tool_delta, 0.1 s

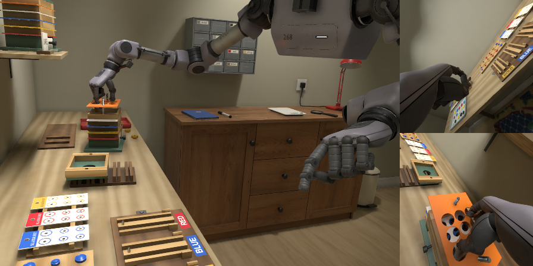R -364 228 1233, 11 99 5, -70 11 -71, 23, tips 14 19 124, 22 69 125, 5 45 63, -12 43 56, -28 40 50. L 231 211 458, -17 85 -49, 88 36 32, 0, tips 32 -78 94, 26 -110 121, 5 -40 64, -11 -38 59, -27 -36 54. Base. Camera 396, 1 26 97, 100 -5 0

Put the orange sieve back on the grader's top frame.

R501500500500500500485t502517496i499486496m500500500r500500500l500499501 L500500500t500500500i500501500m500500501r500500500l500500500 B500500500
